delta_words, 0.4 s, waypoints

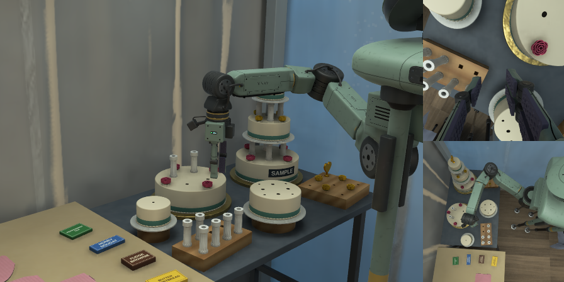R 25 541 1477, 0 100 1, 23 -1 97, 38. Base. Camera 727, 1 30 96, 100 -2 0

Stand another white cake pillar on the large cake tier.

R right 62 down 49 near 91 tipnear 1
